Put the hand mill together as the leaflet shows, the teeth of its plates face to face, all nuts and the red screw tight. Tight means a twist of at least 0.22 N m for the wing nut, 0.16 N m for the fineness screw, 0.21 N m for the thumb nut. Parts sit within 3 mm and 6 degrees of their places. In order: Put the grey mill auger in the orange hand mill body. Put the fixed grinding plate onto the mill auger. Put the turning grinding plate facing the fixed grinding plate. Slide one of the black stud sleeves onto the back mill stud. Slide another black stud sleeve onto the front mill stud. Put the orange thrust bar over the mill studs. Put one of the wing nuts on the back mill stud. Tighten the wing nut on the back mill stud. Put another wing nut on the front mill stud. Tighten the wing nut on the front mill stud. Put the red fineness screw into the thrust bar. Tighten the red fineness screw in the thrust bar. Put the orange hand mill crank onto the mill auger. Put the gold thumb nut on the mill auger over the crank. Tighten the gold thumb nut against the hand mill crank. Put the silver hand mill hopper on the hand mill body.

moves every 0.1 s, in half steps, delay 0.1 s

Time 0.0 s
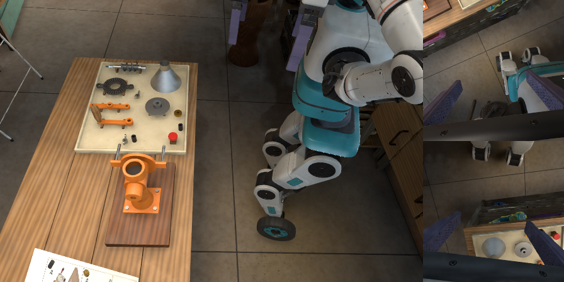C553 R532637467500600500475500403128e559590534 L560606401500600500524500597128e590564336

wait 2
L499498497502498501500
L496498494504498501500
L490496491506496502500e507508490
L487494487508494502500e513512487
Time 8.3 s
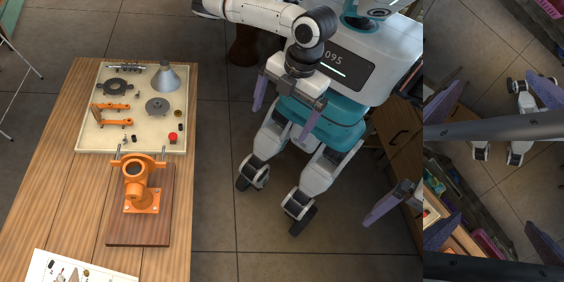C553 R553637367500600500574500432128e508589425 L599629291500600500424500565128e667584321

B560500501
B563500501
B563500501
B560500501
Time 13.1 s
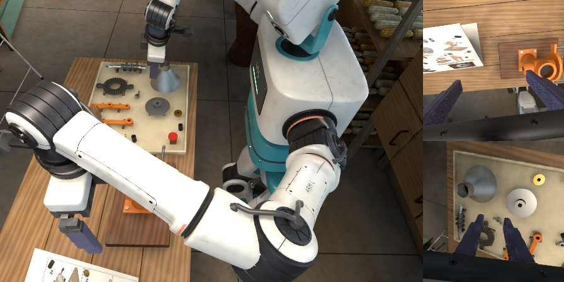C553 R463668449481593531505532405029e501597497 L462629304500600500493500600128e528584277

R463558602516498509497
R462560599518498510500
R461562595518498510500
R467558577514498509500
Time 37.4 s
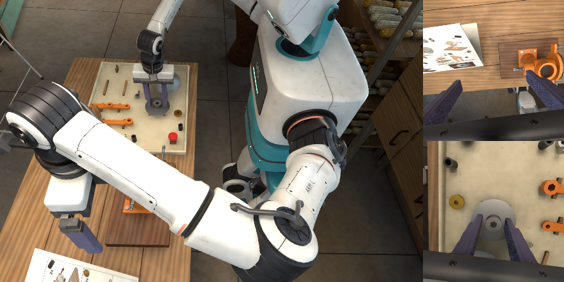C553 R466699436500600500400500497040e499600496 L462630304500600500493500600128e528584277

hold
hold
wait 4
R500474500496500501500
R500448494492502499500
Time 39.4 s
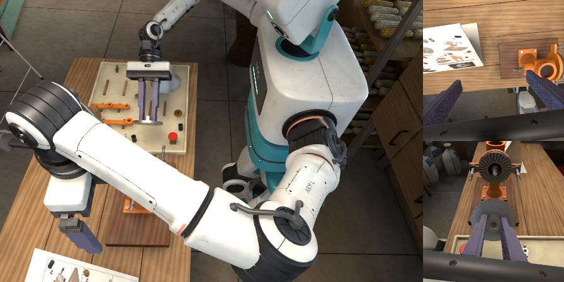C553 R467670391502553415401511504026e507619510 L462630304500600500493500600128e528584277

R500480408448504492500
R502482410448502492500
R504486417450502492500
R502488427456502492500e511610439
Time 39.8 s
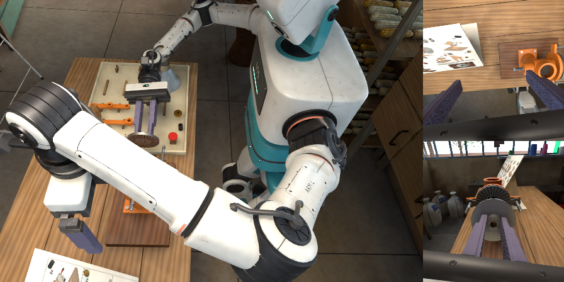C553 R466666371503517401402519500026e505642502 L462630304500600500493500600128e528584277

R501494456474502496500e509564459
Re504522487
R503498499498500499500
hold
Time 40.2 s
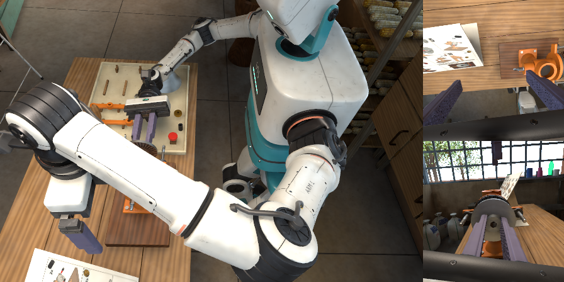C553 R467665364502501400402521498026e506657494 L462630304500600500493500600128e528584277

hold
R502498494
R504498489
R502498486
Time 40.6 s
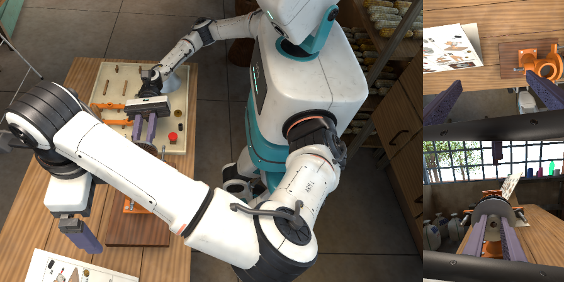C553 R467665363502501400402521498026e506657494 L462630304500600500493500600128e528584277

R502496486
R500496485
R500498485
R500498485497500501500
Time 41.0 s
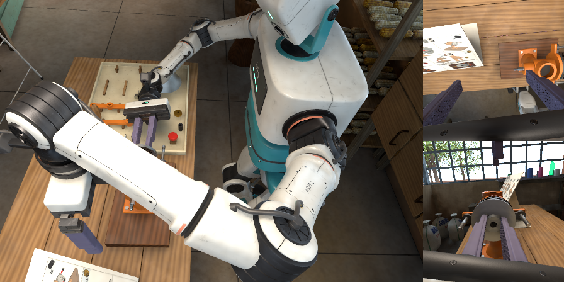C553 R467664360502501400402521498026e505658491 L462630304500600500493500600128e528584277

R500498485
R500498485
R502500488
hold
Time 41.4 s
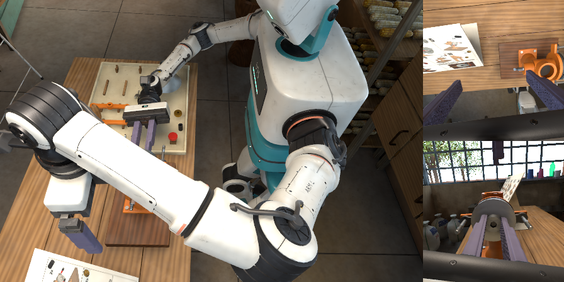C553 R467664357502500400402521498026e504659489 L462630304500600500493500600128e528584277

hold
R501498498
hold
R501500498500500500514
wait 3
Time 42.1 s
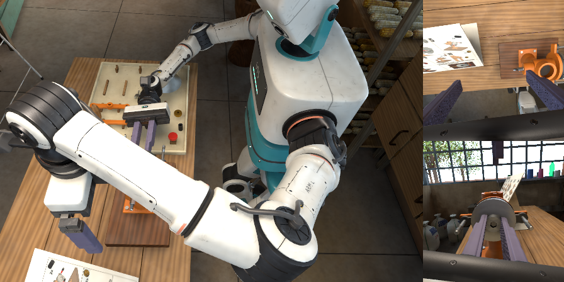C553 R467664356502500400402521498026e504659488 L462630304500600500493500600128e528584277

hold
hold
R501500503
R501500523502500501500
R497502549508500507500
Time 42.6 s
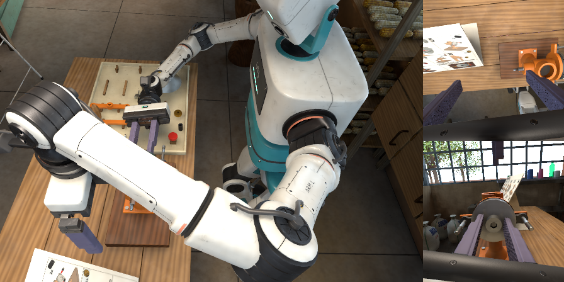C553 R467664357502500400402521498040e504659489 L462630304500600500493500600128e528584277

R492506565525496527503
R487510565540494545497
R485514558549488551500e477378539
R483516551552484553496
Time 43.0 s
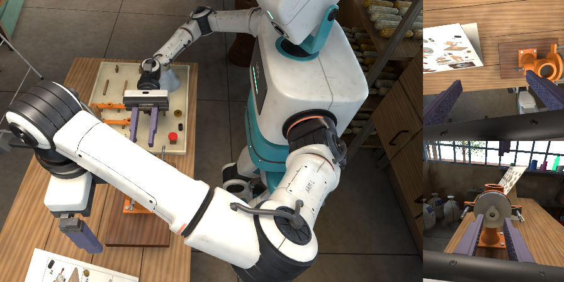C553 R466665369502517402400502498040e504646499 L462630304500600500493500600128e528584277

R478518548553478551500
R477520545552474548493
R478520541552470546500
R479520539552466542500
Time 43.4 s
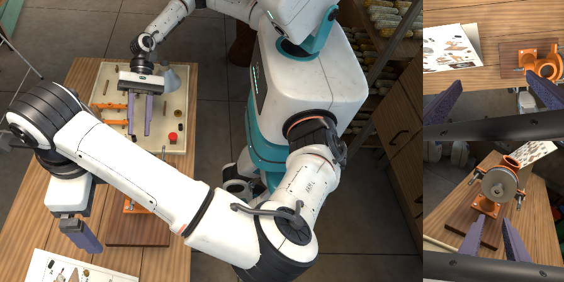C553 R461669380502555416408468477035e499623500 L462630304500600500493500600128e528584277

R479522539553460538500
R479524539552458536497e476440444
R479524538551454531507
R480526536553452525500
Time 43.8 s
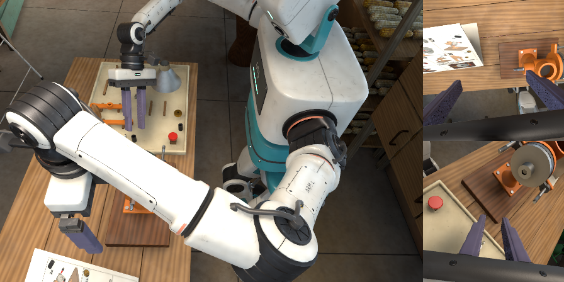C553 R457674389502583444432460438032e494609490 L462630304500600500493500600128e528584277

R481534532554450522500
R482540530551450517500
R486550523547454511500
R491554516538460506500
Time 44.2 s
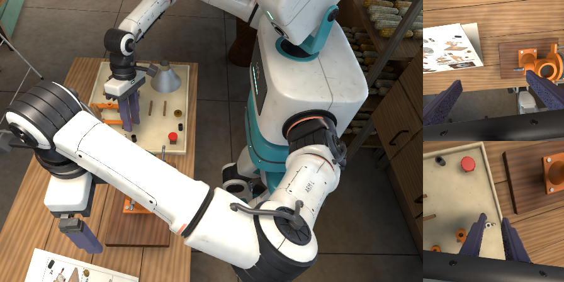C553 R452681396501598481468483407032e489603473 L462630304500600500493500600128e528584277

R496536507522476503500
R499512502
hold
R502500501
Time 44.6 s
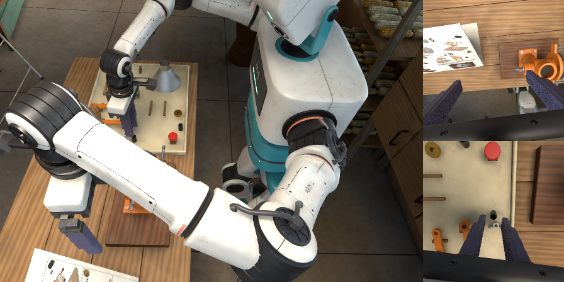C553 R451689398500600500487500401032e486605463 L462630304500600500493500600128e528584277

R500504500
R500522500
R501540498
R501544498
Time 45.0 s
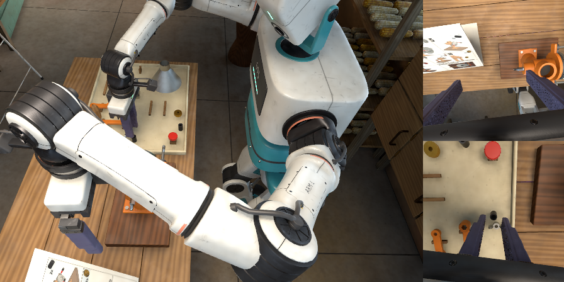C553 R451691398500600500487500401032e486606463 L462630304500600500493500600128e528584277

R500538500
R500528500
R500518500
R500508500e499498496
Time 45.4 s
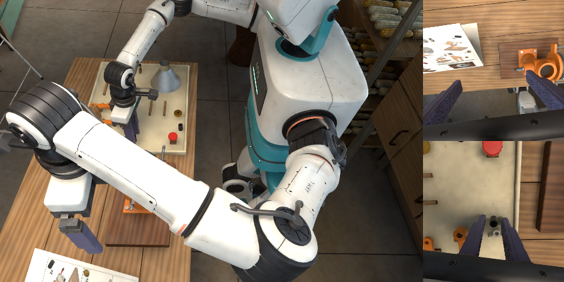C553 R451699398500600500486500401032e485610462 L462630304500600500493500600128e528585277

hold
hold
R500500500500500500468
hold
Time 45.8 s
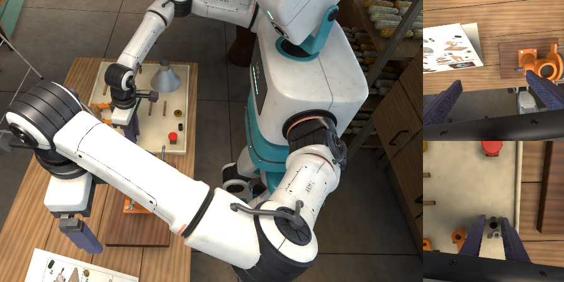C553 R451700398500600500487500401032e485610461 L462630304500600500493500600128e528584277

hold
hold
hold
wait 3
R500476500497502501500
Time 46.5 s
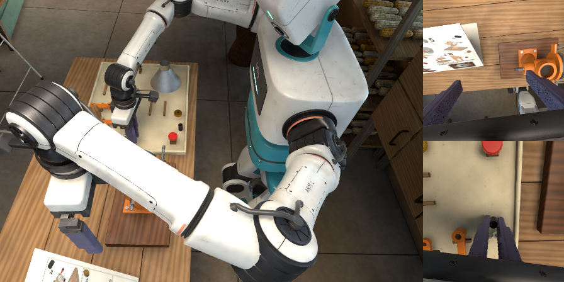C553 R451700398500600500487500401015e485610461 L462630304500600500493500600128e528584277

R501450498492504499500
R501434492473508498500
R500432485459514497500
R500440481451516495500
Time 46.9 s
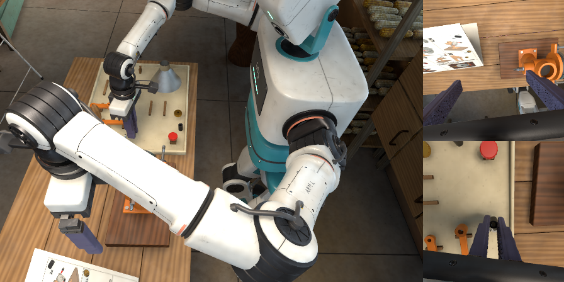C553 R451691397500600491483491402015e487606468 L462630304500600500493500600128e528584277

R501452477448516492500
R502462473449516490500
R500466473449514490500e523542564
R501468471449514490500e524548556
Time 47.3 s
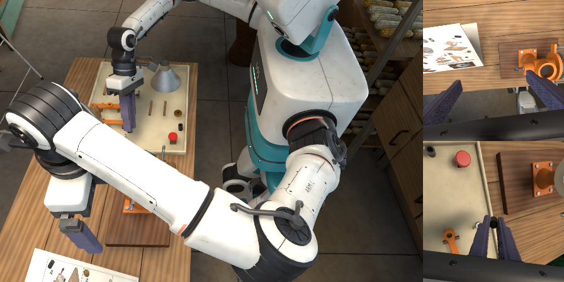C553 R452680393501589454470457415015e492611486 L462630304500600500493500600128e528584277

R499470470449514488500e524558548 Le498502499
R501472471450512486500e522566536
R501472471448510485500e522572528
R499474470448510485500
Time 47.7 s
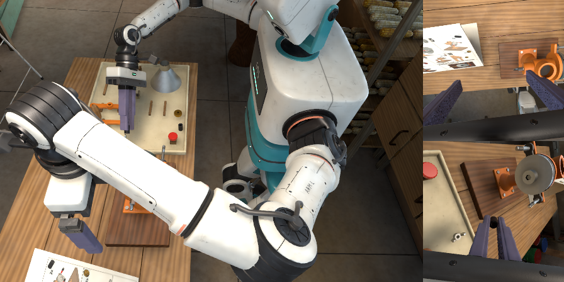C553 R452673386502565424457432440015e497623496 L462630304500600500493500600128e528585277

R499476470449510483500
R502478467449506482500
R501478465449504483500
R501482458451504484500
